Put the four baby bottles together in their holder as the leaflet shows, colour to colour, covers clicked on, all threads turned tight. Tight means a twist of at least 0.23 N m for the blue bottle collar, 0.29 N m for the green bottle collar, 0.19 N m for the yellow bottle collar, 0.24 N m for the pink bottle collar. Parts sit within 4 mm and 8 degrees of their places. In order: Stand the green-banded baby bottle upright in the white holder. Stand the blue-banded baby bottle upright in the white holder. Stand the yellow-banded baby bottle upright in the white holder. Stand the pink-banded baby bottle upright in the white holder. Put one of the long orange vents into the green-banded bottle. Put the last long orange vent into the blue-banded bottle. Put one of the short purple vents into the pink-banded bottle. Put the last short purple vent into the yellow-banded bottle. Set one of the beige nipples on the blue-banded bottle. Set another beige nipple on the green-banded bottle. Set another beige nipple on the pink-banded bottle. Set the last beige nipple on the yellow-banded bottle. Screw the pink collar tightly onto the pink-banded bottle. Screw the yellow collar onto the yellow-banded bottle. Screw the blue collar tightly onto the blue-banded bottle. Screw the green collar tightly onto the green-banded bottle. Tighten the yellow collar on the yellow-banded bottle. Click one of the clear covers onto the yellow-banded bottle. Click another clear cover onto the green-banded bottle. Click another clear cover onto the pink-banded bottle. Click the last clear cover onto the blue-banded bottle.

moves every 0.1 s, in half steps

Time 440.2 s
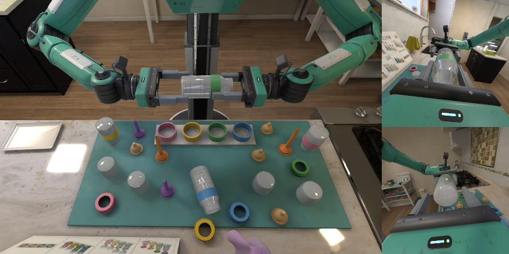C552 R495593359600500500500499400084e373595424 L513596359400501499499499600059e641594416

R432510492501500512500e467462515 L518510505499500484500
R446518484502500521500e472454495 L516518506499500474500
R465526473500500529500e483456475 L512528507499502467500
R477532465501500533500e493458464 L507532507499502462500
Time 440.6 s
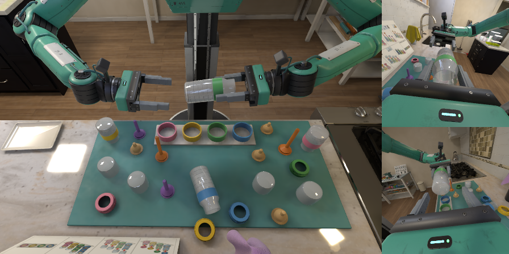C552 R483598355599514500500499400084e366586424 L516600360402518499499500600059e646584413

R483534463500500536500 L504532507499500462500
R485534464501500538500 L503530508498500461500
R486532468501500538500 L504530509499500460500
R484532465501500538500 L503528508499500460500e486426447
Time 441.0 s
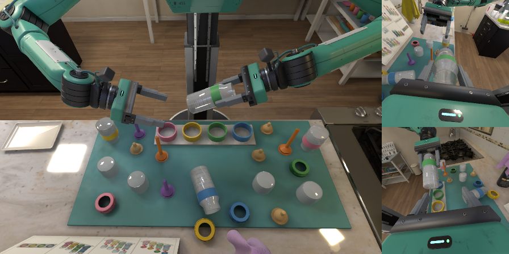C552 R480605346592540500500500400084e367578415 L516607361411546499499500600059e647568403

R484532465500500536500 L503530508498500461500
R484530465500500536500 L506530508498500461500
R482530466501500538500 L506528508500500461500
R482530466501500538500 L507528507500500461500
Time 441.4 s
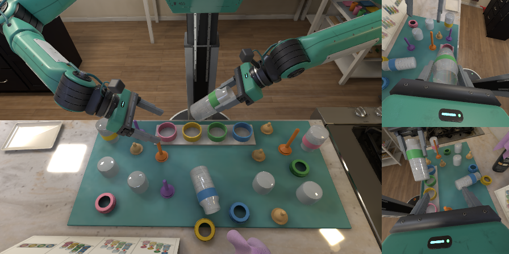C552 R477612338578563500500500400084e370572406 L517614363427569499499500600059e642556393

R482530466500500536500 L507528507499500460500
R481528465500500536500 L507526507498500461500
R481528465501500538500 L507524507498500461500
R482528466501500538500 L508526509498500461500
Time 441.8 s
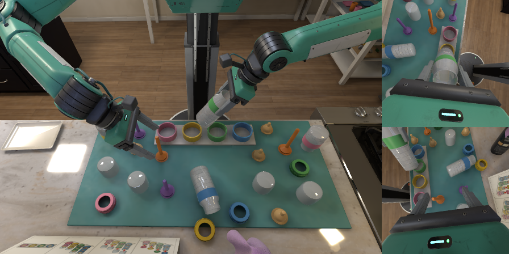C552 R473619330557582500500500400084e376568397 L518620364451587500499500600059e633551384

R482528466500500536500 L508524509500500461500
R479528466498500537500e541478450 L508524509500500461500e434474455
R479526466500500539500 L507522507499502462500
R479526466501500538500 L507522507499502462500
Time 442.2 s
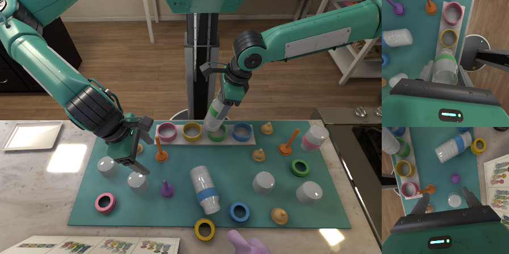C552 R469626321533594500500500400084e384563387 L520626365478597500499500600059e620546374

R480528467500500536500 L508520509498500465500
R482532466500500536500 L507514507498500472500
R484534470501500533500 L505508504498500479500
R488534479500500524500 L503502505499500488500
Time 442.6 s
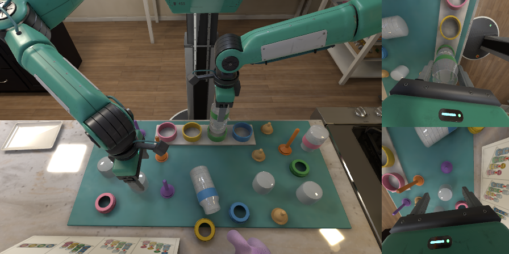C552 R465633313507600501500501400084e395562379 L521629366499600500499500600059e609544369

R492530488498500516500 L502500503
R495518496
R498504501499500503500
hold
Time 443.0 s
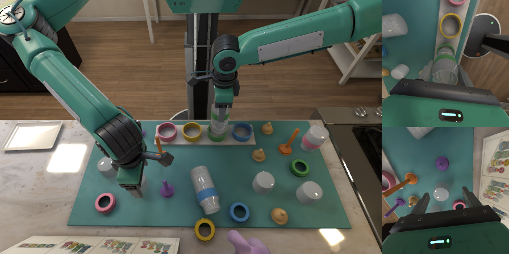C552 R463638312500600500500500400084e399563377 L521629366501600500499500600059e608544368

hold
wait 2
R504498502
hold
R504498502
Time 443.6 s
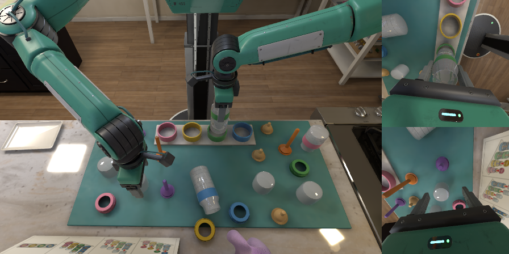C552 R464638311500600500500500400084e399563377 L521629366501600500499500600059e608544368

hold
hold
hold
R509496503500506500500 L499518503
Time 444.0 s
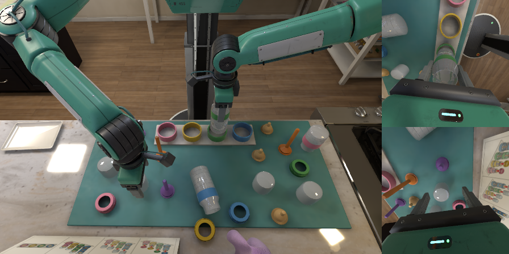C552 R464638311500600500499500400084e399563377 L521630366501600500499500600059e608544368

R521496505500516500500 L499538503
R532496505500526500500 L501540504
R539494505500532500500 L501532504499500503500
R545494506500536500500 L499526503
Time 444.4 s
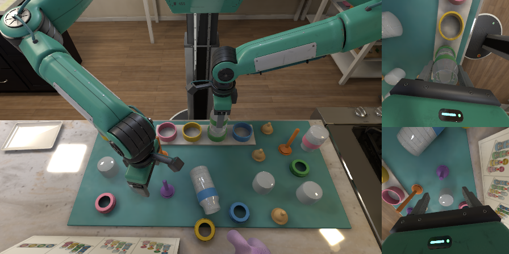C552 R471637312500600500479500402084e403564375 L521638366500600500499500600059e607549368

R548494506498538501500 L501520502
R546494508498538501500 L501508502
R546494508500538500500 L499502503500500500517
R544496504500538500500
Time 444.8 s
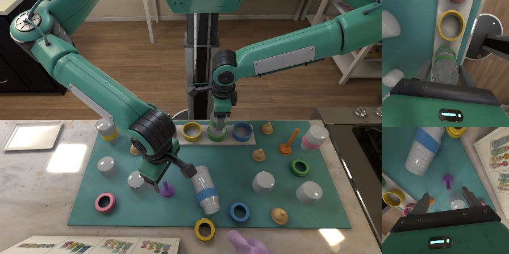C552 R481636314500600500452500412084e409565373 L521640366500600500499500600076e607550369

R545496503499538498500
R547494505497538499500 L501498502
R545494506498538501500 L502494503
R546494508500538500500 L501478504
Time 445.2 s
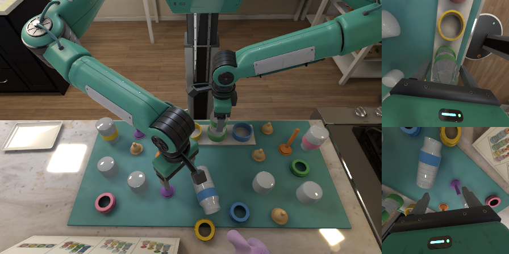C552 R491636314500600500429500430084e416566370 L521640366500600501499499600076e607550369

R546494508500538500500 L499456503
R545496506500536500500 L501434502e512458499
R544498504500536500500 L503422501499500506500e521456505
R543502507499536498500 L504432499500500517500e546472518
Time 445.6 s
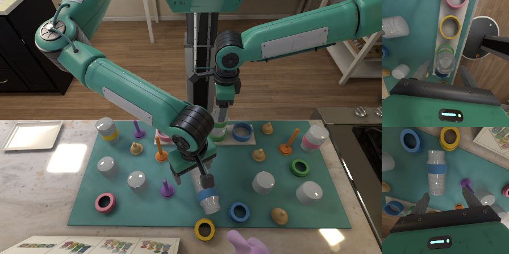C552 R501635315501600500412501452084e424568369 L521625366496600500499500600076e610543369

R543508507497534499500 L509452499501500526500e565492529
R532518505498528501500 L511468498502500532500e578506537
R521518503500518500500 L511476498503500537500
R509514503 L509478496503500537500
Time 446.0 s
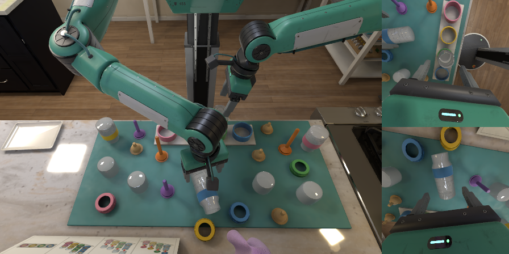C552 R507639316501600500405501469084e429571368 L524619365472596500499499600076e625543377

L508478494501500538500
L508480497501500538500
L509478499501500538500
L511476498500500536500
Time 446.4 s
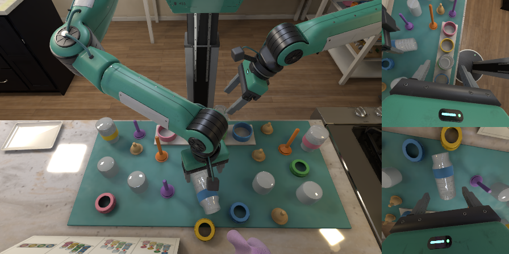C552 R507639316501600500405501469084e430571368 L526614364447584500500500600076e640548389

L511476495501500538500
L509476496501500538500
L509476496501500538500e537522548
L509474496501500538500
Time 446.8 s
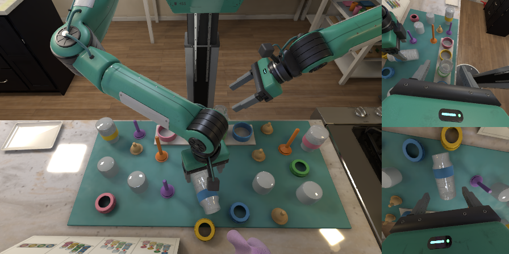C552 R508640316501600500405501469084e430571368 L529609362425567500500500600076e650553401

L511474495500500536500
L512474497501500538500
L512474497501500538500
L512474497501500538500
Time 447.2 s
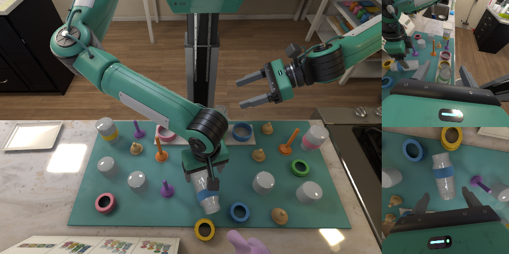C552 R508639316501600500405501469084e430571368 L532605361412547500500500600076e655561412

L512472497501500538500
L512472497501500538500
L512472497501500538500
L515472497500500536500
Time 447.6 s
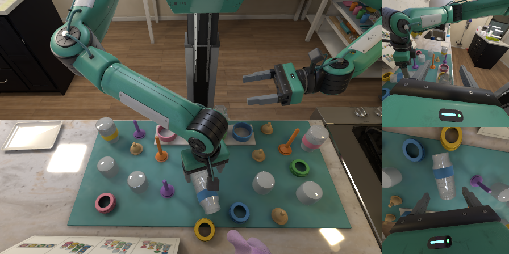C552 R508640316501600500405501469084e430571368 L536599360402521500499499600076e657571421

L515474497499500534500e495538521
L509480499499502527500
L504486499501502519500
L501490502499500510500
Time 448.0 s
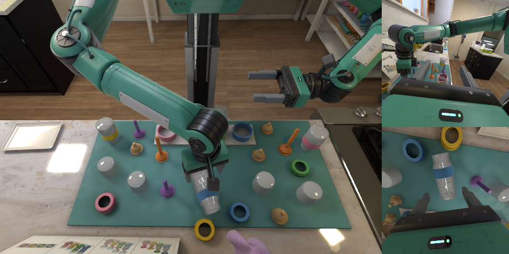C552 R508640316501600500405501469084e430571368 L539595359400501500500500600076e656577425

hold
hold
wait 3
R497498502 L497498502
R494498502 L495498503
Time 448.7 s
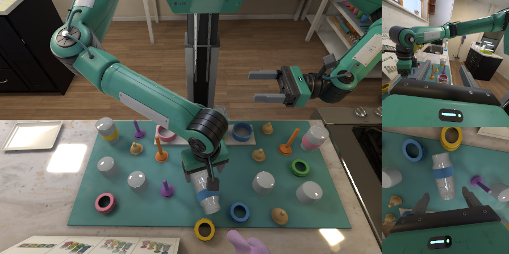C552 R507640316501600500405501469084e430571368 L539595359400500500500500600076e656578425

hold
L497498502
hold
hold
R498514504 L482500502501500502500
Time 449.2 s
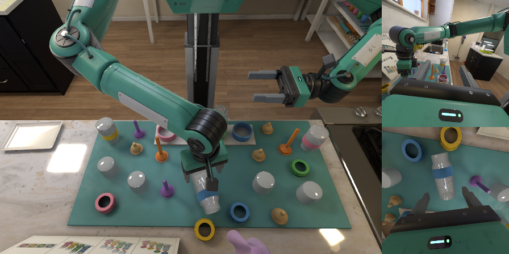C552 R507640316501600500405501469084e430571369 L539595359400500500500500600076e656578425

R498532504 L468502502501500502508
R498546504 L463502503
R497552502 L466500503
R497548502 L479500505
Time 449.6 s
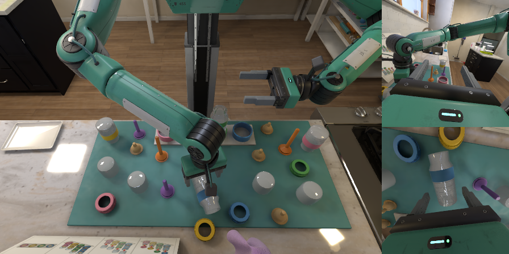C552 R507647316501600500405501469084e431576370 L533595359400499500500500600084e653581422

R498538504
R499524503 L499498503
R499518503
hold
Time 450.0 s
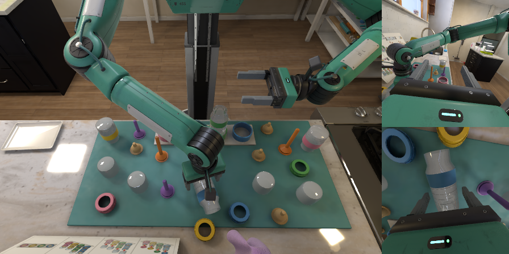C552 R507656316501600500405501469084e433579371 L531595359400499500500500600084e652581422

hold
R497498502498500501466
hold
hold
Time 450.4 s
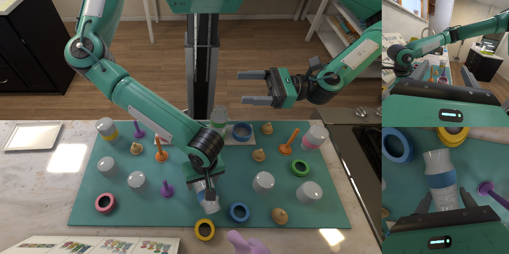C552 R507656316500600499405500469061e433579371 L531595359400499500500500600084e652581422

hold
hold
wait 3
R499494503
R498478504
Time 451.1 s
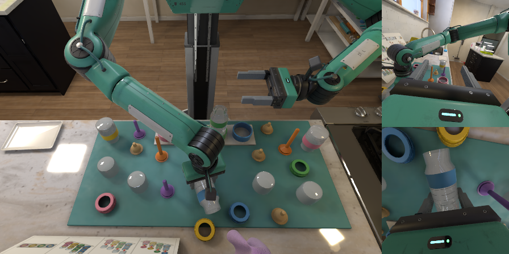C552 R507656316500600499405500469059e433579371 L531595359400499500500500600084e652581422

R497458507499496498500
R496442519501486497500
R497434531502476499500
R494436538501470502500
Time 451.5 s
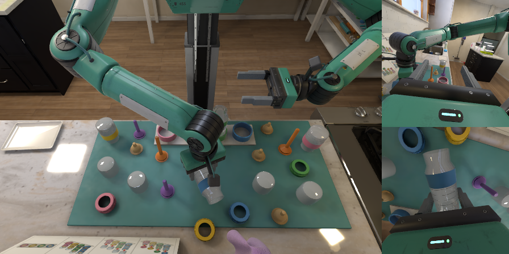C552 R507643321501600499410501457059e428574370 L531595359400499500500500600084e652581422

R496442544500466500500
R496446544500464500500
R496446544500464500500
R496446544503464501500
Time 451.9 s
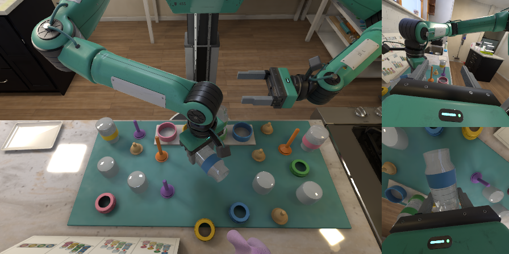C552 R506632330501600499424500434059e421568369 L531595359400499500500500600084e652581422

R494446545503464501500
R496446544500464500500
R496446544500464500500e482466498
R496446544500466500500
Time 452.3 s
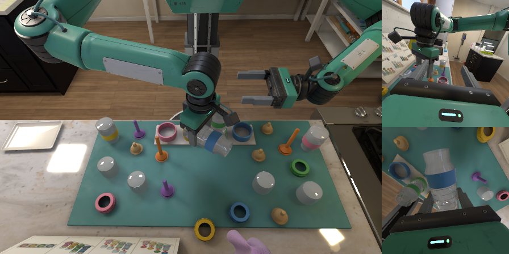C552 R505620339501600499445499416059e416561369 L531595359400499500500500600084e652581422

R494446545500466500500
R494446545501464502500
R496446544503464501500
R496446544502464499500
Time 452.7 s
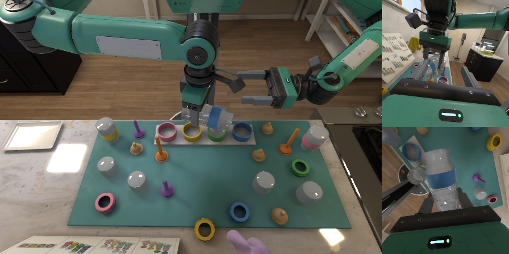C552 R504609348501600499469499405059e412555369 L531595359400499500500500600084e652581422

R496448544500464500500
R496448544500466500500
R495452539500470500500
R495462532501476502500
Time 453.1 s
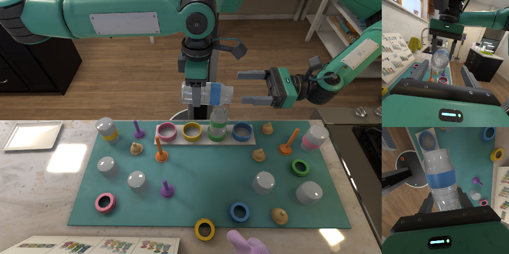C552 R503598357501600499493499400059e410549369 L531595359400499500500500600084e652581422

R497474524501482502500
R499486513
R498494504
hold
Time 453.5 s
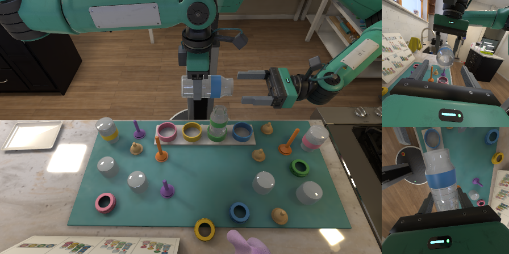C552 R503596359500600499499499400059e410547369 L531595359400499500500500600084e652581422

hold
hold
L481498503
L463498506
L447498504
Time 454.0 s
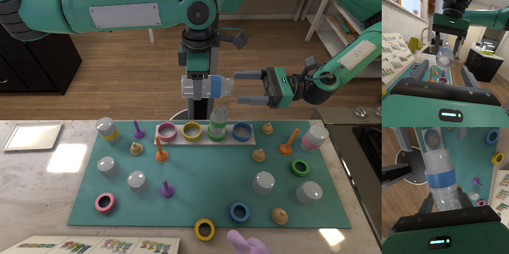C552 R503596359500600499499499400059e410547369 L528595359400499500500500600084e651583420

L440498504
L443498505
L453498505
L466498506
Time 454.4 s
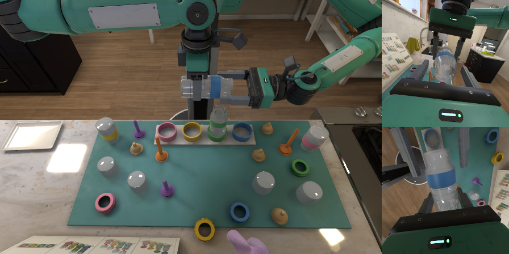C552 R503596359500600499499499400059e410547369 L516595359400499500500500600084e645586414

L477498506
L489498502
hold
hold
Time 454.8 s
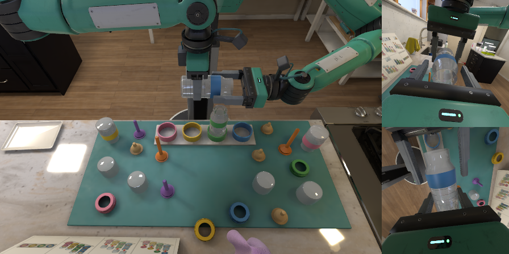C552 R503596359500600499499499400059e410547369 L513595359400499500500500600084e643587412

L498498504502500499466
hold
hold
hold
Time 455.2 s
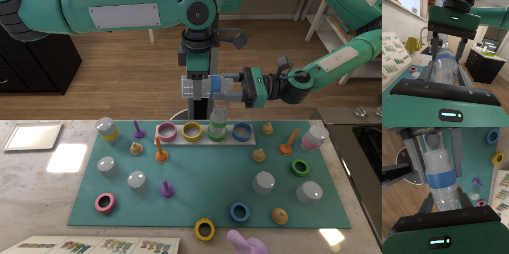C552 R503596359500600499499499400059e410547369 L513595359400499499499499600058e643587412

R498498501500500500526
hold
hold
hold
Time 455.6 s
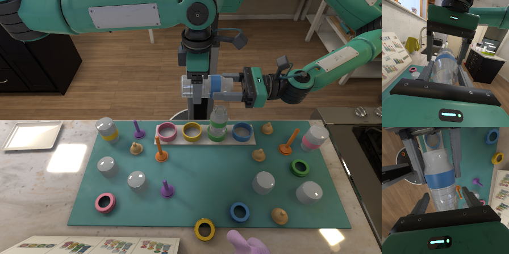C552 R503596359500600499499499400085e410547369 L513595359400500500500499600058e643587412

R498494504
R498478504
R498458504 L501498502499500498500
R493444504 L511500502498500494500
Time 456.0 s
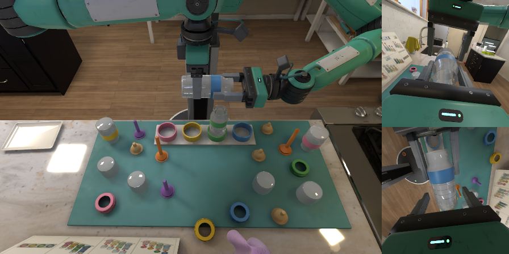C552 R502590359500600499499499400085e410545369 L514595359400501500500499600058e643586412

R483444504 L522500504498500487500
R465474505 L528500505499500477500e530430484
R444508506 L524502508499500467500e529410475
R423536508 L520502508499500462500
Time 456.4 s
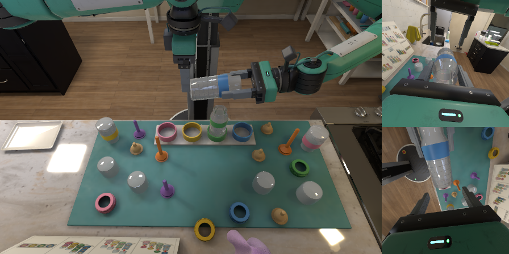C552 R496586359500600499499499400085e403542371 L519596360401516500500500600058e649573410

R412550509 L517502508499500460500
R409556511 L517502508499500460500
R409556511 L520500508498502461500
R410556510501498497500 L523500509499502462500
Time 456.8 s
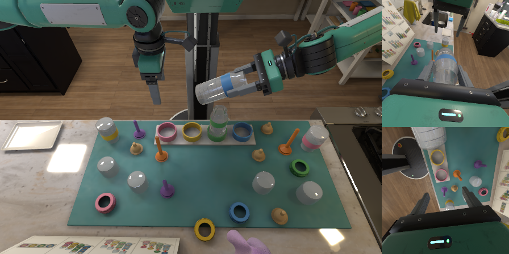C552 R474600360500600499499499400085e386548382 L524596361411546500500500600058e652553404

R410556510 L523500506500500461500
R410554510500500500500 L522500507499500460500
R412554509 L522500507498500461500
R412556509e446506567 L524500508499500462500e477430477
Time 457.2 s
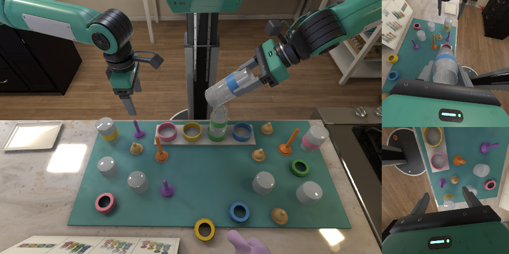C552 R455612361501600500500500400085e370552398 L529597363428570500500500600058e650536400

R410556510e452502568 L526498507500500461500e476434478
R412554509e456504568 L524498508499500460500
R412554509e463506566 L524500508498500461500
R415554509e468502560 L526502509499500462500
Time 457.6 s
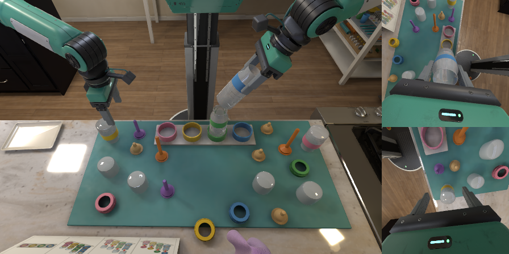C552 R435625362501600500500500400085e360553413 L534597364451587500499500600058e645522395

R422550509 L527504508499500462500
R438538508 L527508508498500461500
R456526506 L527514508500500461500
R481512503 L528524505500500461500
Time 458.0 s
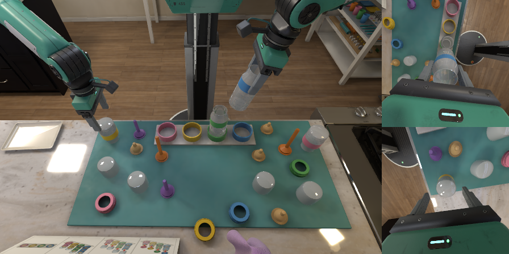C552 R423632362501600499500499400085e355553422 L539600365478598501499499600058e636514390

L528536505499500462500
R501498502 L523558506498500468500e440496458
L519580507498500475500e445514457
L512594504500500486500e457538461
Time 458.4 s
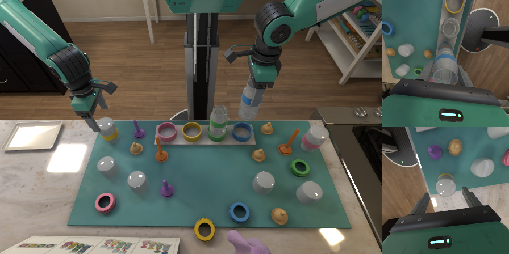C552 R422633362501600499500499400085e355553423 L543611366498600500499500600058e625512381

L505596504
L502578503e491564480
L502552503e506562491
L502524503e509542499
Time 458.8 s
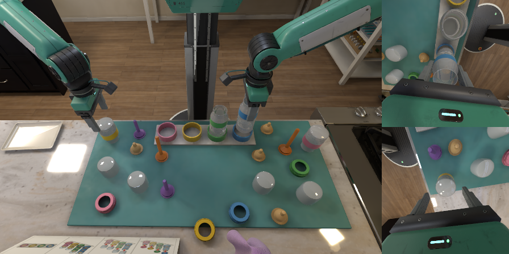C552 R422633362501600499500499400085e355553423 L544629366501600501499499600058e622525376

L502506503e506518501
Le500504500
R501498502
hold
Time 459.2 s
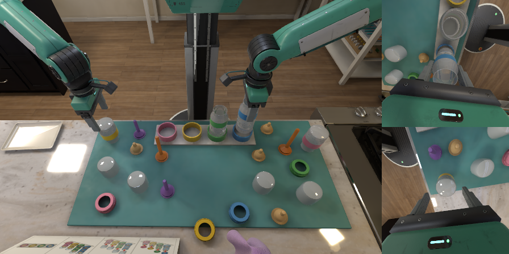C552 R422633362501600499500499400085e355553423 L544630366501600501499499600058e622527376

hold
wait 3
R504498502 L504498502
R506496501
L504498502
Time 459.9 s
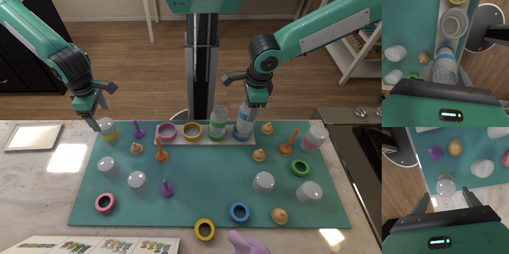C552 R423633362501600499500499400085e355553423 L544630366501600501499499600058e623527376

hold
hold
hold
R501518502 L501518502498502501500
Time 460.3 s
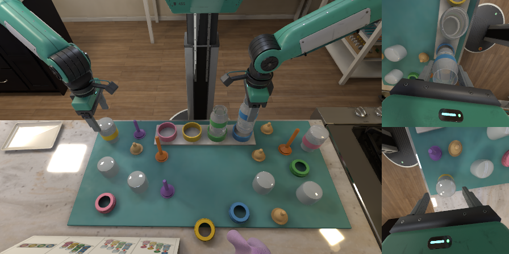C552 R423633362501600499500499400085e355553423 L544630366500600500499500600058e623527376

R500536500 L501536502498502504500
R502544499 L501540502
R503540501 L501532502
R503532501 L507538503
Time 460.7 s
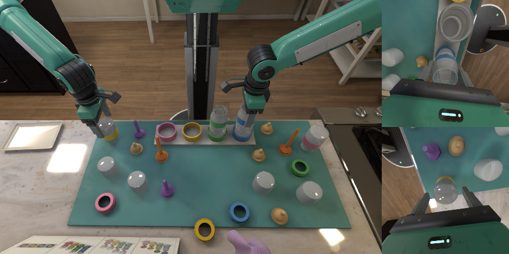C552 R423641362501600499499499400085e356556421 L543637366499600500500500600058e622532376

R504520502 L507524503e491508494
L505510504e492504496
Le492500496
R501498502
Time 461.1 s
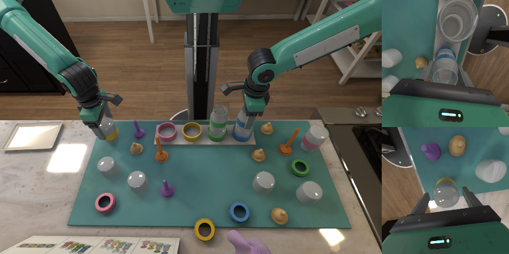C552 R423644362501600499500499400085e357557421 L544640366498600499500501600058e622533375

R502498499500500500466
hold
hold
hold
